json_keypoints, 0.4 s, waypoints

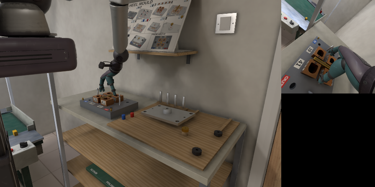R 426 325 100, 4 1 -100, -19 98 1, 96, tips 15 -12 123, 23 105 124, 6 99 126, -10 40 66, -22 39 60. Base. Camera -9 -557 380, 58 76 -29, 80 -60 -1
{"arm": {"points": [420.8, 323.1, 219.4, 437.1, 267.9, 99.2, 415.0, 381.8, 99.9], "thumb": [15.4, -11.6, 123.2], "index": [22.9, 105.2, 124.5], "middle": [6.0, 99.1, 125.6], "ring": [-9.9, 40.3, 66.0], "little": [-21.6, 39.4, 59.6]}, "base": [0.0, 0.0, 0.000]}

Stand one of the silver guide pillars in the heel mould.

{"arm": {"points": [422.5, 318.5, 227.5, 438.4, 267.1, 107.2, 418.5, 374.4, 108.1], "thumb": [15.5, -1.0, 124.1], "index": [24.0, 90.7, 125.3], "middle": [6.1, 93.2, 125.2], "ring": [-9.9, 39.5, 65.5], "little": [-20.8, 39.5, 59.1]}, "base": [-0.1, -0.2, 0.000]}
